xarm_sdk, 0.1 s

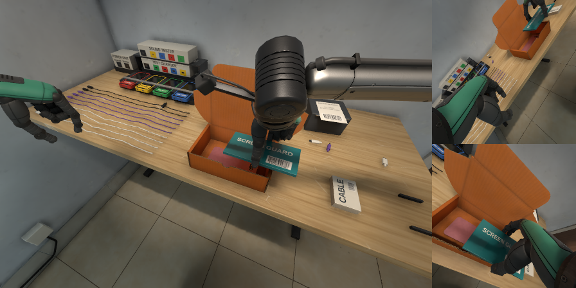R 458 -103 921, -4 -2 -100, 89 -45 -3, 77, tips 15 1 125, 24 93 126, 6 93 125, -10 43 56, -22 42 51. L 469 329 959, 0 -1 -100, -67 74 -1, 18, tips 15 -24 124, 15 -71 126, 6 -43 74, -10 -41 66, -22 -39 60. Base. Head 0 31. Camera 195 0 1197, 71 0 -71, 0 -100 0
right.set_servo_cartesian([458.4, -102.9, 921.1, -178.3, 2.1, 63.4])
right.set_gripper_position(681)
right.move_thumb(15.1, 0.9, 124.8)
right.move_index(23.7, 92.8, 126.1)
right.move_middle(6.3, 92.8, 125.2)
right.move_ring(-9.8, 43.4, 55.6)
right.move_little(-21.6, 41.6, 50.8)
left.set_servo_cartesian([468.6, 329.1, 958.9, -179.5, -0.2, -137.6])
left.set_gripper_position(158)
left.move_thumb(14.6, -24.0, 124.3)
left.move_index(15.0, -70.6, 125.9)
left.move_middle(6.3, -43.1, 73.7)
left.move_ring(-10.0, -40.6, 65.8)
left.move_little(-21.6, -38.9, 59.6)
base.move(0.0, 0.0, 0.0)
head.move(0.1, 31.0)

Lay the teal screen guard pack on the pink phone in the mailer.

right.set_servo_cartesian([483.1, -60.5, 917.1, -179.6, 0.3, 65.9])
right.set_gripper_position(551)
right.move_thumb(15.1, 11.3, 125.2)
right.move_index(23.5, 88.8, 126.6)
right.move_middle(6.1, 85.6, 125.0)
right.move_ring(-9.9, 42.8, 55.7)
right.move_little(-21.1, 41.2, 51.2)
left.set_servo_cartesian([468.4, 329.1, 959.1, -179.4, -0.3, -137.6])
left.set_gripper_position(159)
left.move_thumb(14.7, -23.7, 124.3)
left.move_index(14.8, -70.2, 125.8)
left.move_middle(6.3, -43.2, 73.9)
left.move_ring(-10.0, -40.6, 65.4)
left.move_little(-21.4, -38.8, 59.6)
base.move(-0.1, 0.0, 0.0)
